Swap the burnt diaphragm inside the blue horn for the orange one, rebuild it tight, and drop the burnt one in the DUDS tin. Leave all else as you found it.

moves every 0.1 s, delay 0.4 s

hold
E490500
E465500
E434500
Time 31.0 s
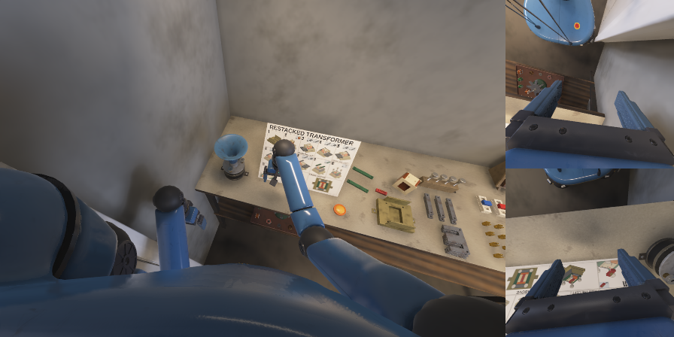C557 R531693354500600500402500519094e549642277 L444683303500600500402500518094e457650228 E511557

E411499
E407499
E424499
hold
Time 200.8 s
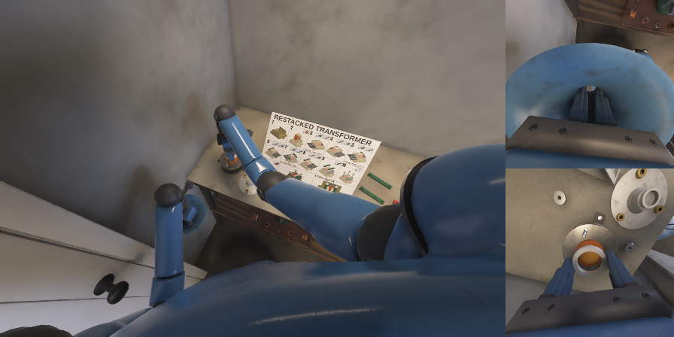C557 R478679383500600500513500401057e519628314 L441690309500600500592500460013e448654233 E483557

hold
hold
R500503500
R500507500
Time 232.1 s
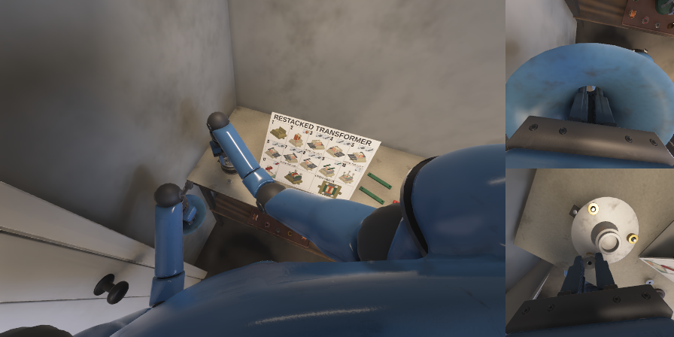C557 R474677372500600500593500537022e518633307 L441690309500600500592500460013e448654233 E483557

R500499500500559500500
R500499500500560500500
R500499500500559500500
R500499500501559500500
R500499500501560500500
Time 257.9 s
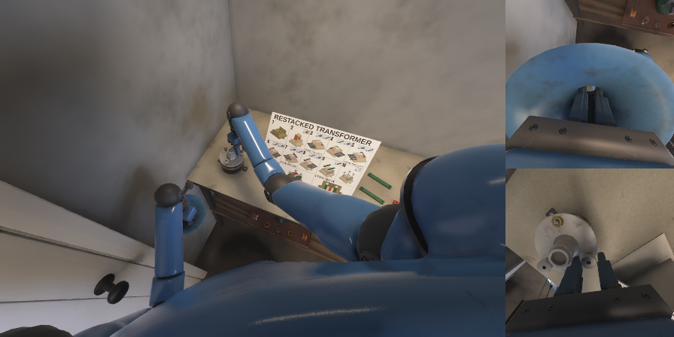C557 R490676385500600500576500565029e524631314 L441690309500600500592500460013e448654233 E483557

R500499500500441500500
R500499500500441501500
R500500500500441501500
R500500500500441500500
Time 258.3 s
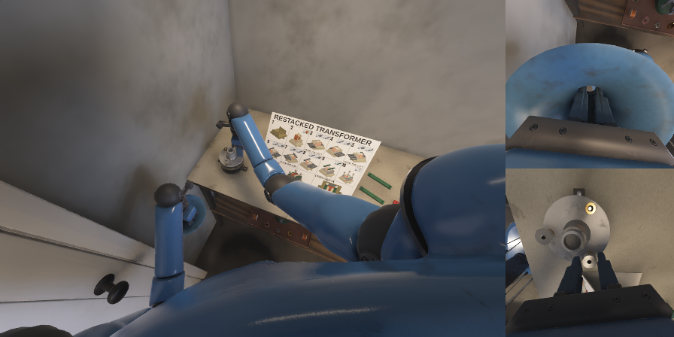C557 R490677384500600500508500600029e525631314 L441690309500600500592500460013e448654233 E483557

R500500499500441500500
R500499499500441500500
R501500500500441500500
R500500500501441500500
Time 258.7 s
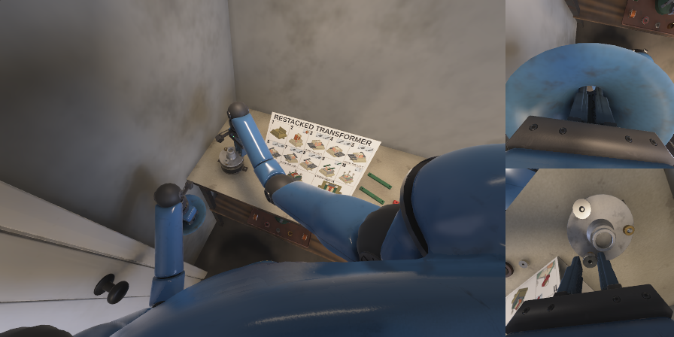C557 R490676385500600500427500569029e525631314 L441690309500600500592500460013e448654233 E483557

R500499500501441500500
R500499500500440500500
R500500500500440499500
R500500500500441500500
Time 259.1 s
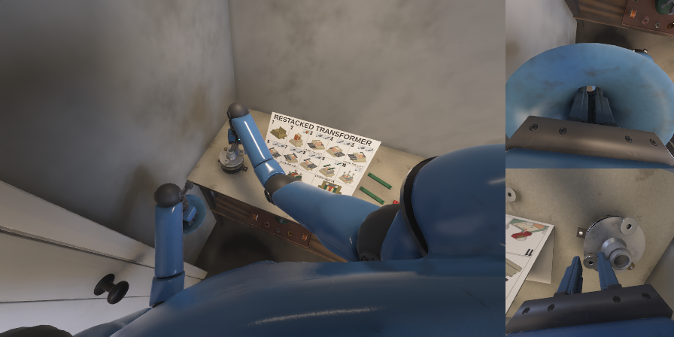C557 R490677384500600500401500487029e525631314 L441690309500600500592500460013e448654233 E483557

R500500499500441500500
R500499499500441500500
R500500499500441500500
R500500500500441500500
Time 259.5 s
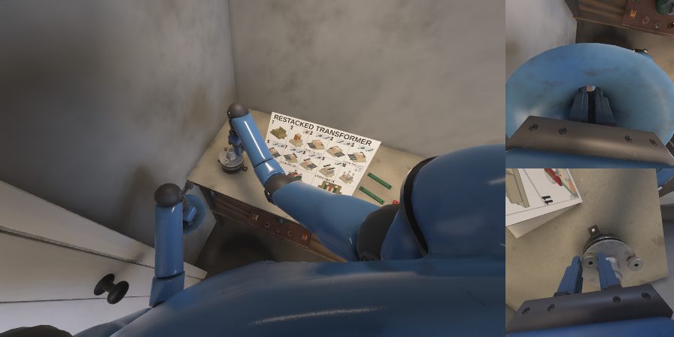C557 R490676385500600500449500414029e525631314 L441690309500600500592500460013e448654233 E483557

R500500500501441500500
R500499500501441500500
R500499500500441500500
R500499500500441500500
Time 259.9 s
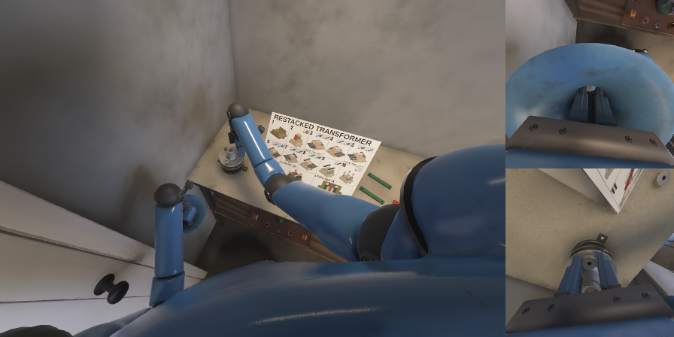C557 R490677384500600500535500406029e525631314 L441690309500600500592500460013e448654233 E483557

R501500500500445500471
R501500500500464500500
R500500500500485500500
R500499500500496500500
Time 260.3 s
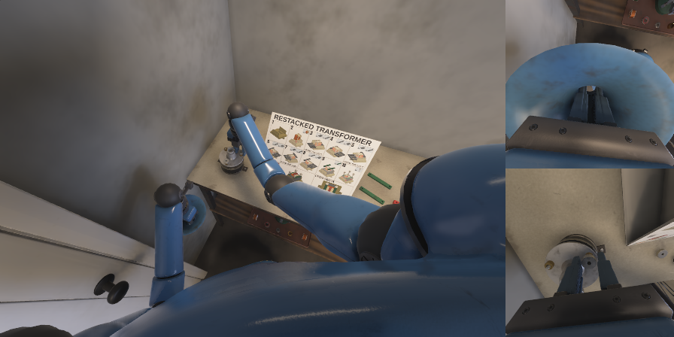C557 R490676384500600500595500468029e524631314 L441690309500600500592500460013e448654233 E483557

hold
hold
hold
hold
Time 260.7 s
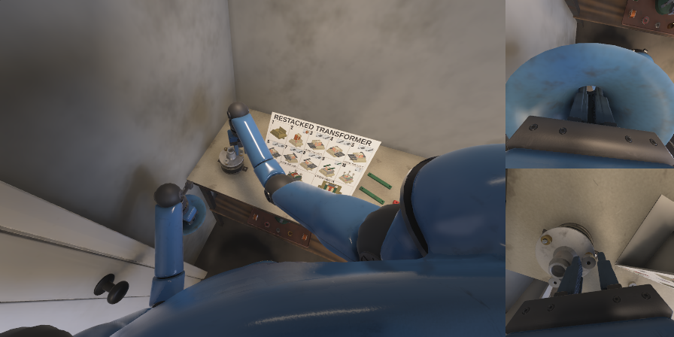C557 R490677385500600500597500523027e525631314 L441690309500600500592500460013e448654233 E483557

hold
R501499500500525500500
R500499499500550500500
R500499499500559499500
R501499499500560500500
R501499500500560500500
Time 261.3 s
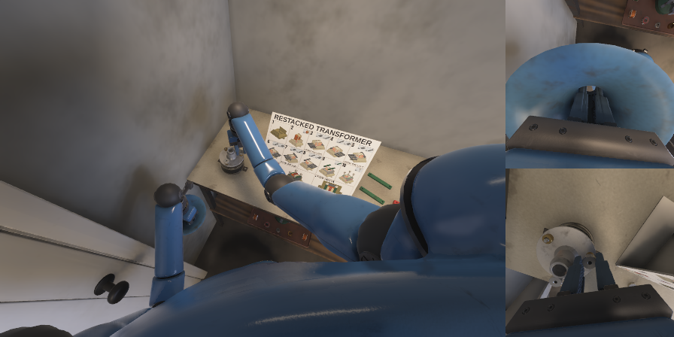C557 R490677384500600500598500519023e525631314 L441690309500600500592500460013e448654233 E483557

R501499500500560500500
R501499500500559500500
R501500500499559500500
R501500499500560500500
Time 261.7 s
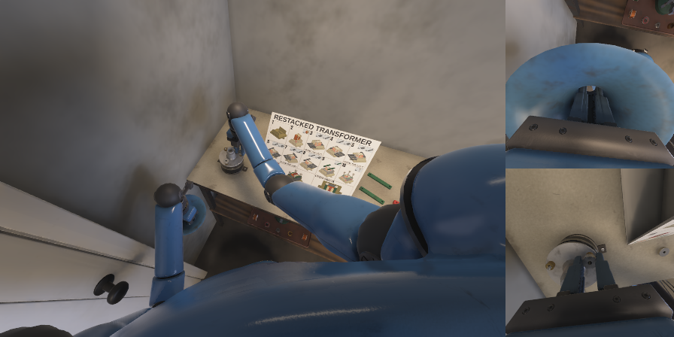C557 R489677384499600500584500446023e524631313 L441690309500600500592500460013e448653232 E483557

R500500499500560500500
R500500499499559500500
R500499499499559500500
R501499500499560500500
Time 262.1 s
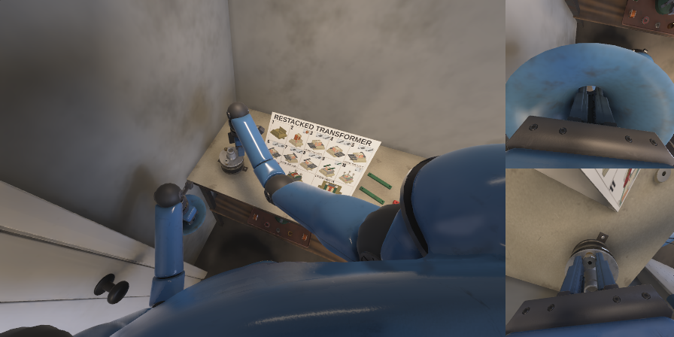C557 R490677384500600500510500400023e525631314 L441690309500600500592500460013e448654233 E483557

R501499500499560500500
R501500500500559500500
R500500500500559500500
R500499500500560501500
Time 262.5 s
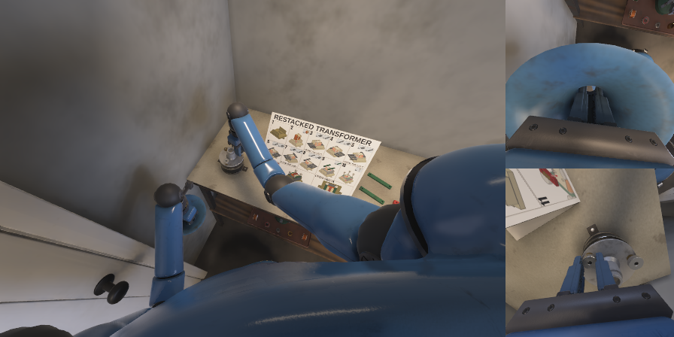C557 R489677384500600500428500430023e524631313 L441690309500600500592500460013e448654233 E483557

R500499500500560500500
R501499499500559500500
R501499499501559500500
R501500499500560500500
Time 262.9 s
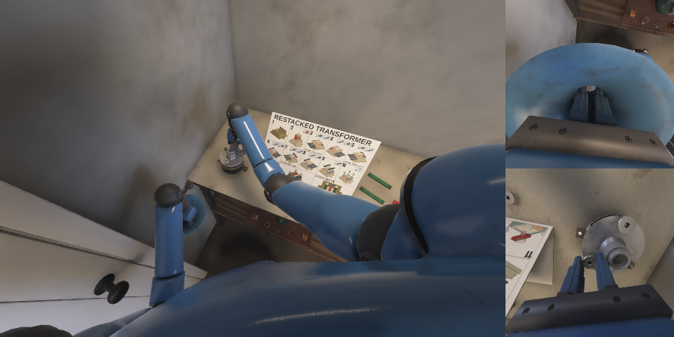C557 R490677385500600500401500513023e524631314 L441690309500600500592500460013e448654233 E483557

R500500500500560500500
R500500500500559500500
R501500500500559500510
R501500500500560500506
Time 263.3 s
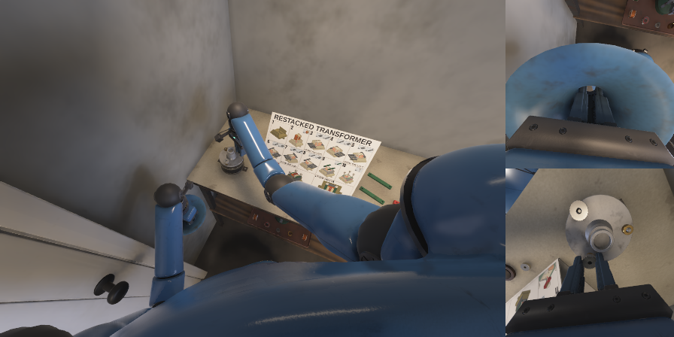C557 R490677384500600500458500591023e525631313 L441690309500600500592500460013e448653232 E483557

R501499500500556500500
R501499500500535500500
R501500500500508500500
R501500500500477500500
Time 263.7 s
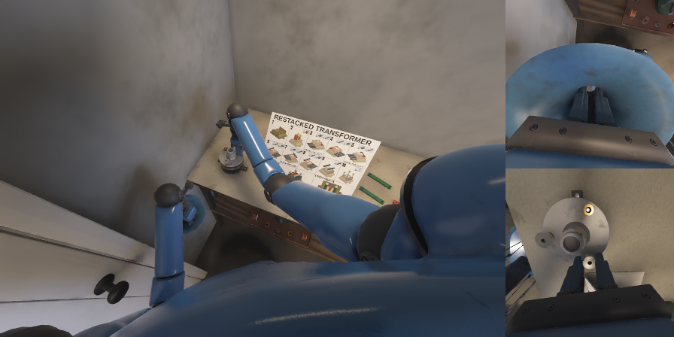C557 R489677384500600500545500589023e524631314 L441690309500600500592500460013e448654233 E483557

R501500499500453500500
R500499499500443500500
R500499500500441500500
R500499500500440500500
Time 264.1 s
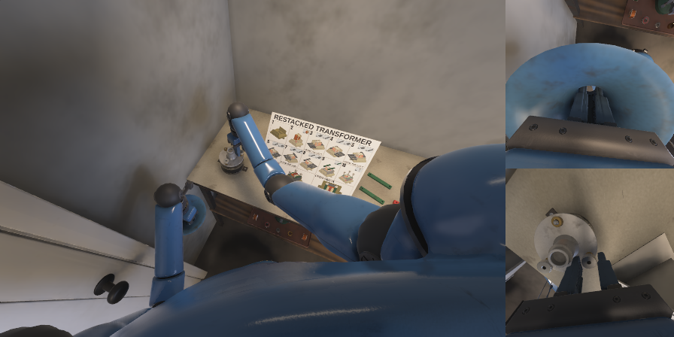C557 R490677385500600500576500565029e524631314 L441690309500600500592500460013e448654233 E483557

R500500500500441500500
R500500500500441500500
R500500500500441500500
R500499499500441500500
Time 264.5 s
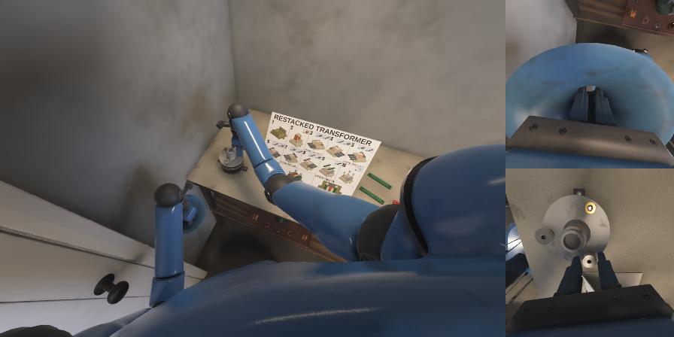C557 R490677385500600500497500600029e525631314 L441690309500600500592500460013e448654233 E483557

R500499499500441500500
R500500500500441500500
R500500500500440500500
R500499500500440500500
